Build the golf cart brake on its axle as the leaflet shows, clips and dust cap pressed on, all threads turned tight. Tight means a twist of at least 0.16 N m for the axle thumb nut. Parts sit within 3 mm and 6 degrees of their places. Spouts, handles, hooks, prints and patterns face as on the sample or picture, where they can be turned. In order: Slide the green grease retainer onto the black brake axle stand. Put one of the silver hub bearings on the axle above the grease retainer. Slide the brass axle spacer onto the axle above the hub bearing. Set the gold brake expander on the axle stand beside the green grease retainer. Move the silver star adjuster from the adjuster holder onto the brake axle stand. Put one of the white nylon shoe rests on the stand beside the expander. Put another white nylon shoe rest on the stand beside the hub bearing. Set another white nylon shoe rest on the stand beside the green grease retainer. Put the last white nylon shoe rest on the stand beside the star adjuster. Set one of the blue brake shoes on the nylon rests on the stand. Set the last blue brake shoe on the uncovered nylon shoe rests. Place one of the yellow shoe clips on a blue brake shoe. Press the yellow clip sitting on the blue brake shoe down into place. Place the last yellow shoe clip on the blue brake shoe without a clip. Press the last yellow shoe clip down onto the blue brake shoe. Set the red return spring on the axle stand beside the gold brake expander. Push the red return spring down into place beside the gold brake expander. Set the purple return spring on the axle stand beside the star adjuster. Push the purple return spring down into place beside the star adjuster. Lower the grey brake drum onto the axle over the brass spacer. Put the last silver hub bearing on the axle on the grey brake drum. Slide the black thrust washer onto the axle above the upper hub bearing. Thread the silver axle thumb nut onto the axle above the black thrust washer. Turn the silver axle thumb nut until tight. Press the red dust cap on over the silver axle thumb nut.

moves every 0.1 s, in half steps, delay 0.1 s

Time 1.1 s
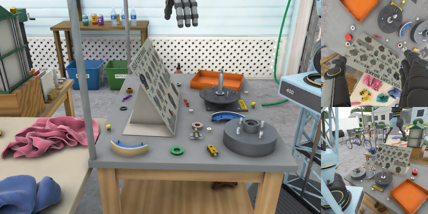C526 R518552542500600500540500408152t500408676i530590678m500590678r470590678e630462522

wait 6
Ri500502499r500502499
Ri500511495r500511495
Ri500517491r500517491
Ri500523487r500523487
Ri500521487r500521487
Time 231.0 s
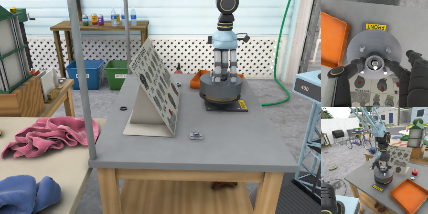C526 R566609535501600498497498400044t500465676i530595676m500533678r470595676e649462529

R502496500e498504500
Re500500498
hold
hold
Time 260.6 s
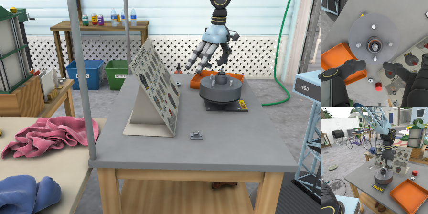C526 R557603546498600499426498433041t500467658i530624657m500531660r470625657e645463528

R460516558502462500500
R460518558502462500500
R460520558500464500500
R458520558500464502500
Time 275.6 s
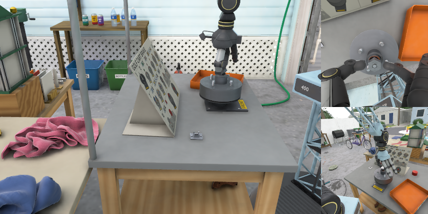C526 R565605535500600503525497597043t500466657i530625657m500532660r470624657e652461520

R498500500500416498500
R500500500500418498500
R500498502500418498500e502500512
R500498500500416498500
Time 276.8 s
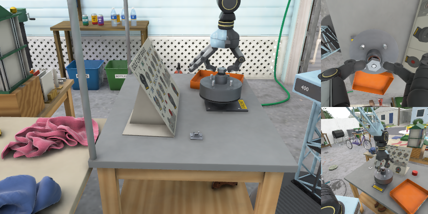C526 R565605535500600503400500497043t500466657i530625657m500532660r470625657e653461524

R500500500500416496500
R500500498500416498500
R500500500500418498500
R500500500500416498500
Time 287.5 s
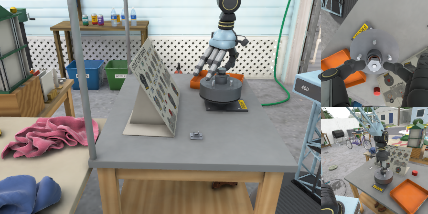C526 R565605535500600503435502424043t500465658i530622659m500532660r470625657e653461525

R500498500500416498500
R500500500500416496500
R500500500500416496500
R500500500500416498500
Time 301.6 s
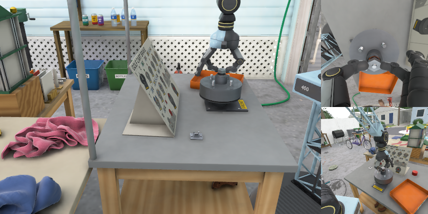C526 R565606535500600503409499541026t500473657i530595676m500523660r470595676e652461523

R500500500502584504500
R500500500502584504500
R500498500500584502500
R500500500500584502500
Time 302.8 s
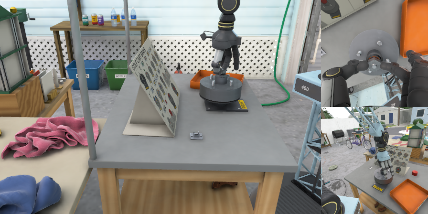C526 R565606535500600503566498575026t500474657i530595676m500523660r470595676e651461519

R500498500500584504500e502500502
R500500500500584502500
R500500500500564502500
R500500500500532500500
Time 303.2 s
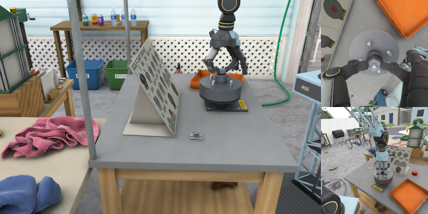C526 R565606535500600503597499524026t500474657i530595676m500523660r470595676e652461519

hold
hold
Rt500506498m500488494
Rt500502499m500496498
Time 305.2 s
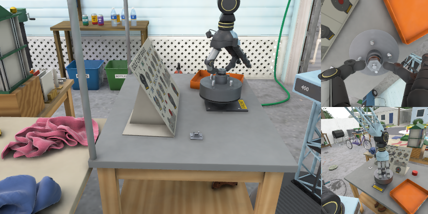C526 R565606535500600503575498566043t500465658i530625657m500532660r470625657e652461520

R500500500500416498500
R500500500500416498500
R500498500500416498500
R500500500500416498500
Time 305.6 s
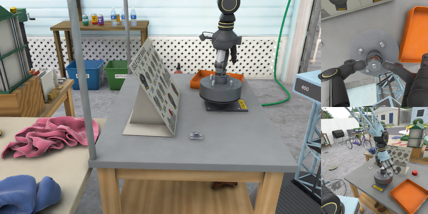C526 R565606535500600503522497597043t500465658i530625657m500532660r470625657e652461521

R500500500500416496500
R500500500500418496500
R500500500500418498500
R500500500500416498500
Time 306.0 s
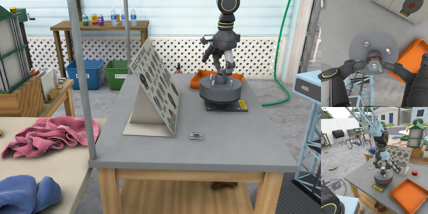C526 R565606535500600503462497592043t500465658i530625657m500532660r470625657e652461522

R500500500500416498500
R500500500498416498500
R500500500498416496500
R500500500500416496500
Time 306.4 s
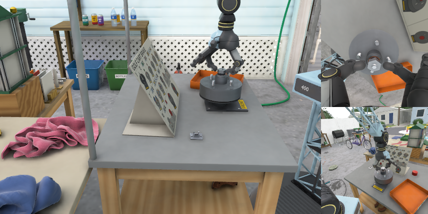C526 R565606535500600503415499553043t500465658i530625657m500532660r470625657e652461523

R500500498500416498500
R502498500500418498500
R500498500500418498500
R498500500500416498500
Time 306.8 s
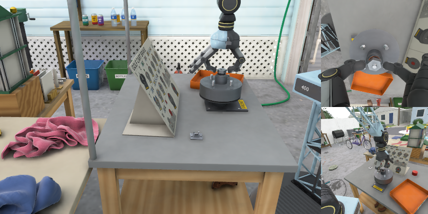C526 R565605535500600503400500494043t500465658i530625657m500532660r470625657e652461524

R500500500500416498500
R502500500500416498500
R502500500500416496500
R500500500500416496500
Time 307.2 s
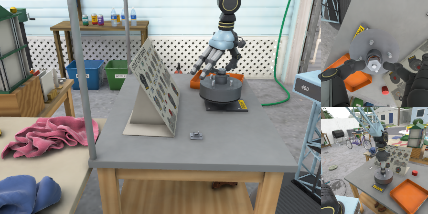C526 R565606535500600503423502437043t500465658i530625657m500532660r470625657e652461524

R500500500500418498500e502502512
R500500500500418498500
R502500502500416498500
R500500500498416496500
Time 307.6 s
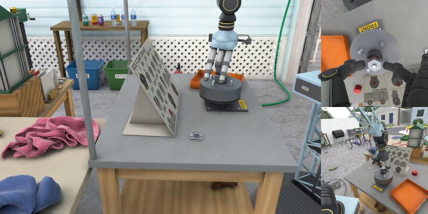C526 R565606535500600503474503404043t500465658i530625657m500532660r470625657e653461526

R500500500500416496500
R500500500500416498500
R500500500500416498500
R500500500500418498500
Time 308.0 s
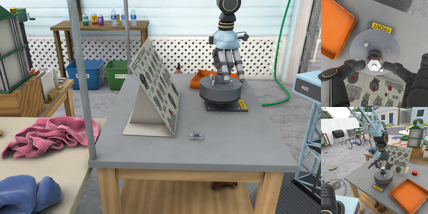C526 R565606535500600503535503406043t500465658i530625657m500532660r470625657e653461527

R500500502500428498500
R502500500500458498500
R500500500500486500500
hold
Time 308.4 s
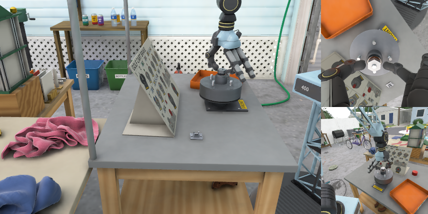C526 R565606535500600503564503423043t500465658i530625657m500532660r470625657e653461528

R500500500t500504501m500497500
Rt500506501m500495500
Rt500506500m500495500
Rt500505500m500495500
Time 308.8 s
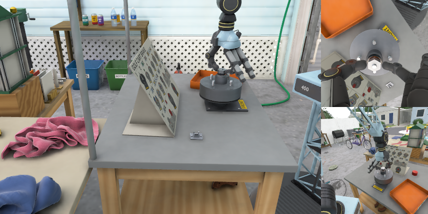C526 R565606535500600503564503423035t500470658i530625657m500528660r470625657e653461528

Rm500495500
Rt500503500m500495500
Rt500498500m500498500
Rt500502498i500498502m500494497r500498502
Rt500507496i500493506m500487493r500495504
Rt500512494m500480489r500493506
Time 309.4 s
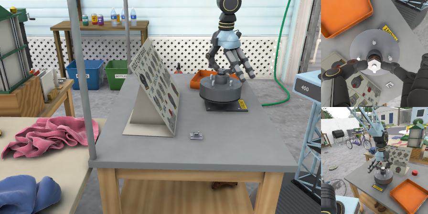C526 R565606535500600503564503423029t500472658i530624658m500524660r470624658e653461528

R500498500500510500500i500492506r500493506
R500498500500542500500t500512495i500492506m500479490r500492506
R500498500500572502500i500492506r500492506
R500498500500584502500t500512495i500492505r500492506
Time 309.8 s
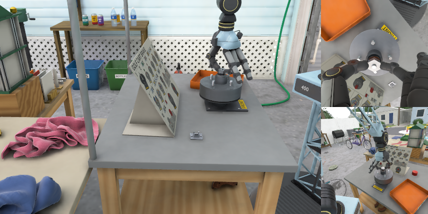C526 R565606535500600503547503412026t500473657i530614665m500522659r470615665e653461527

R500498500500586502500i500492505r500492505
R500498500500586502500i500492505r500493505
R500498500500586504500i500492505r500496502
R500498500500586504500i500492505r500497502
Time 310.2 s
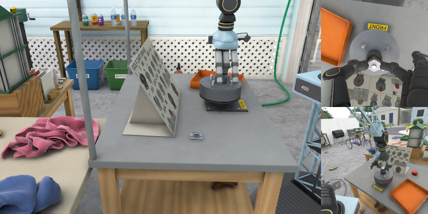C526 R565606535500600503486503401026t500473658i530605671m500522660r470607671e652461526

R500498502500586502500i500494503r500501499
R500498500500586502500
R500498500502586502500
R500498500502586502500i500498501
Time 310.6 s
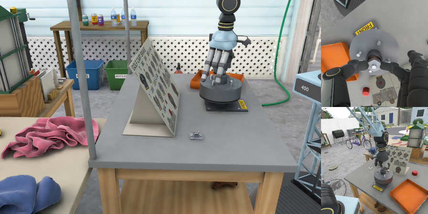C526 R565606535500600503430502429026t500473658i530598675m500522660r470603674e652461525

R500500500500588502500
R500498500500588504500
R500498500500586504500
R500498500500586502500
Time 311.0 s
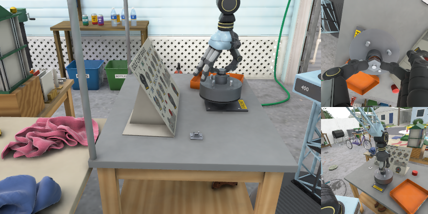C526 R565606535500600503401500485026t500473657i530596676m500522660r470603674e652461524

R500498500500586502500
R500498500500586502500
R500498500502586504500
R500500500502586504500
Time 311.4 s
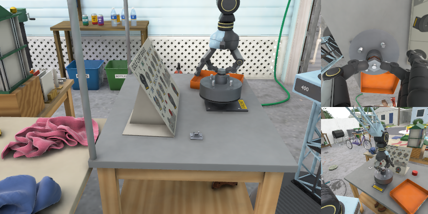C526 R565606535500600503411499546025t500474657i530596676m500522660r470603673e652461522

R500498500500586504500
R500498500500586502500e500500502
R500498500500586502500
R500498500500586502500
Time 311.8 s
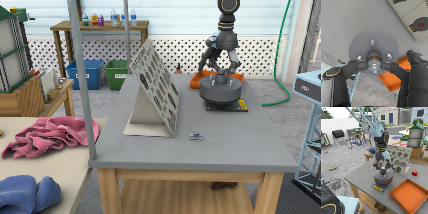C526 R565606535500600503456498590025t500474657i530596676m500523660r470603673e652461522

R500498500502586502500
R500498500502586502500
R500498500502586504500
R500498500500586504500
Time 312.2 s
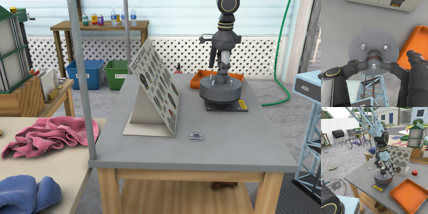C526 R565606535500600503518497598025t500474657i530596676m500523660r470603673e652461521

R500498500500586502500
R500498500500586502500
R500498500502586502500
R500498500500582502500i500499500m500478488
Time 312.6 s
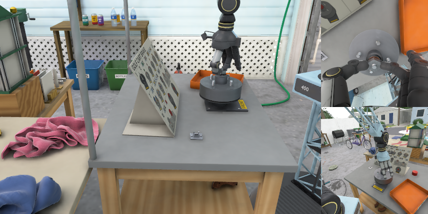C526 R565606535500600503572498569026t500474657i530596676m500523660r470603673e652461520

R500498500500552500500
R502500500500522500500
hold
hold
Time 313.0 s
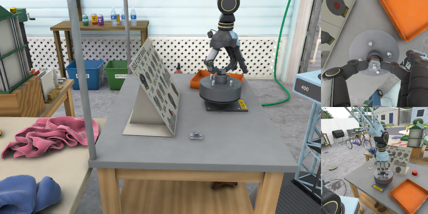C526 R565606535500600503589499545027t500473658i530595676m500524661r470603673e652461519

hold
Rt500508499i500501499m500480492r500504498
Rt500497510i500509495m500497507r500509494
Rt500467522i500519489m500530520r500515489
R500502498t500447519i500521487m500559518r500512491
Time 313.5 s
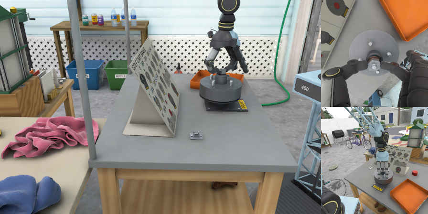C526 R565605535500600503589499545030t500470663i530599674m500524665r470608670e652461519

Rt500446510i500517489m500563509r500515488
Rt500460499i500512491
Rt500479496i500508494m500518496
Rt500490497i500506495
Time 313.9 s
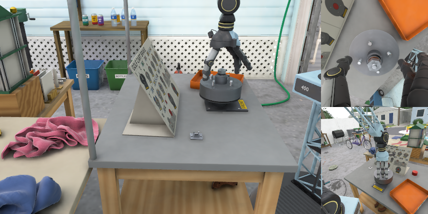C526 R565606535500600503590499543150t500414678i530620661m500587679r470624658e651461519

Rt500495498
R500496500t500501499m500497500
R500488502t500506500m500493500
R496480512t500509500m500491500
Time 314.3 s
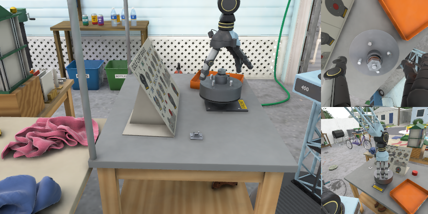C526 R565605535500600503590499543152t500409676i530624657m500588679r470625657e652461519

R487478528500502500500t500510499m500490499
R476482549t500509499m500490499
R465492567500504500500t500508499m500489499
R463502577498504500500t500507500m500489500
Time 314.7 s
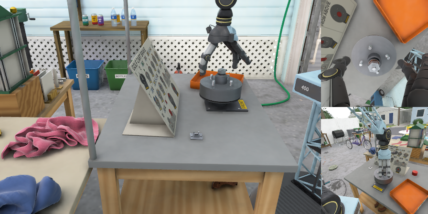C526 R562601542500600503591499542131t500421676i530624657m500575678r470625657e649461521

R461508579t500507500m500489500
R461512579500502500500t500507500m500489500e449518526
R461514579502504500500t500507499m500489500e449518530
R463516579t500508499m500489500e447520528
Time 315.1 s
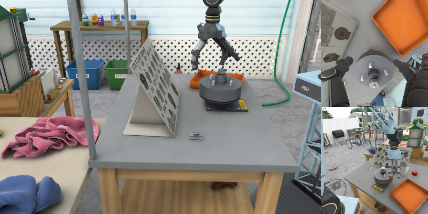C526 R553603559501600502591499540110t500429676i530624657m500562678r470625657e638465526

R461518577500502502500t500508499m500488500
R457518572500504502500t500509500m500488500
R455518572t500509500m500488500
R451518570500504502500t500510500m500495500
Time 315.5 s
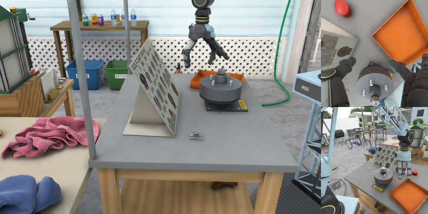C526 R545607575500600501592499538088t500437676i530624657m500548678r470625657e626471532

R445518568t500510500m500495500
R440518562500504502500t500509500m500497500
R436518554500504500500t500509500
R428518543500504500500t500510500m500498500
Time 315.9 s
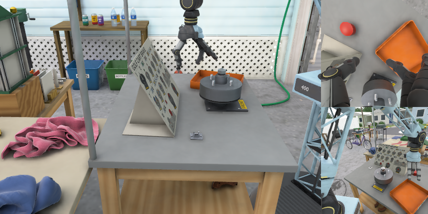C526 R533611589500600501593499536072t500448676i530624657m500543678r470625657e613479539

R421518531500504502500t500505500i500499501m500492499r500499501
R417518517t500501500i500501500m500499500r500500499e445546522
R418518509500502502500t500502500e447548518
R422524505500504502500t500503500e447550514
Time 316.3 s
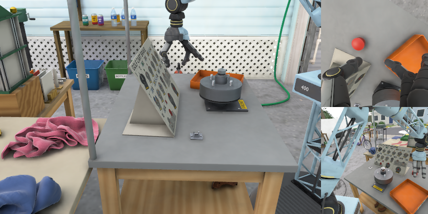C526 R516615594501600500594500533062t500453676i530625656m500538678r470623658e600490543

R428534501500504502500r500505496e450552510
R446540500r500505496e458544508
R470540501500502502500e472530507
R488534500e484518505
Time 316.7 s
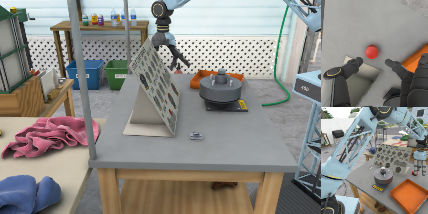C526 R503622595501600500595500531061t500456676i530623658m500540678r470624658e591499546

R498526500e492510504
R500520500e496506502
R500514500e498504502
R502510500
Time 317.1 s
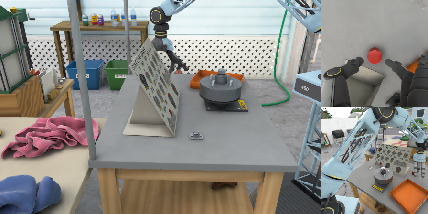C526 R502627595500600499595500531061t500456676i530623658m500541678r470625657e589501546

R502506500
hold
R500502500
hold
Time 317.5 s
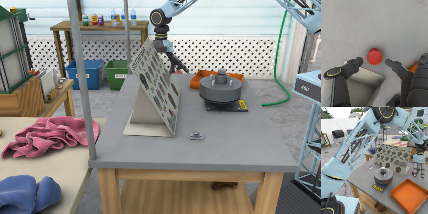C526 R502629595500600500595500531061t500456676i530623658m500541678r470625657e589501546

hold
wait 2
R500508500
R500516500502500500500
R500526500
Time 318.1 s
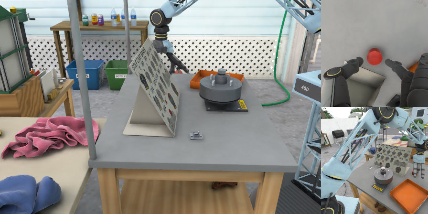C526 R502630595500600500595500531061t500456676i530623658m500541678r470625657e589502546

R500526500
R500524500
R500518500
hold
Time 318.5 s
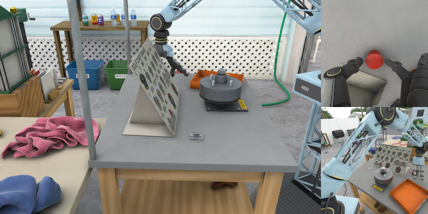C526 R502635595500600500595500531061t500456676i530623658m500541678r470625657e587504547

hold
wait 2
Rt500502500m500499500
Rt500505500m500495500
hold
